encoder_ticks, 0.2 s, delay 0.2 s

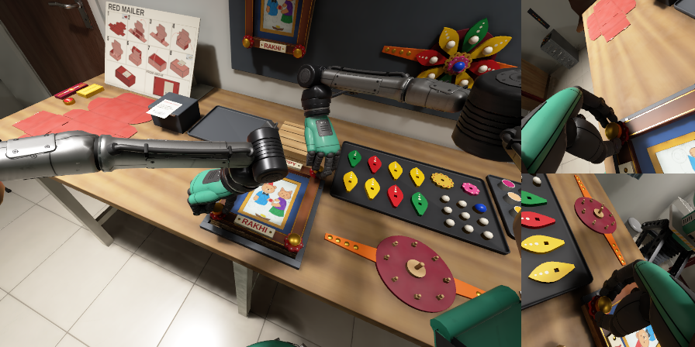R joints 98 47 -104 70 111 -109 -152, 476 -327 61, 0 -1 -100, -100 8 0, 22, tips 15 26 125, 23 63 125, 7 63 126, -10 40 66, -22 40 59. L joints 98 1 -103 93 69 -108 147, 435 -47 60, 0 0 -100, -57 -82 0, 22, tips 15 -26 125, 24 -62 126, 7 -63 126, -10 -40 66, -21 -39 59. Torso joints 223. Base. Head -19 39. Camera 145 -28 473, 63 -26 -73, -33 -94 5
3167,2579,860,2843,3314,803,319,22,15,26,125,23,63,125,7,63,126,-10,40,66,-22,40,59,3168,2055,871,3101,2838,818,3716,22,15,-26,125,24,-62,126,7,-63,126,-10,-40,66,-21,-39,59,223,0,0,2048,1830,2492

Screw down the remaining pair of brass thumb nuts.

3151,2610,890,2823,3387,845,479,4,16,39,122,23,57,124,6,57,123,-10,40,64,-21,40,57,3210,2107,840,3203,2779,913,3583,2,16,-48,118,22,-51,122,6,-54,122,-10,-40,62,-20,-39,56,222,0,0,2048,1830,2492
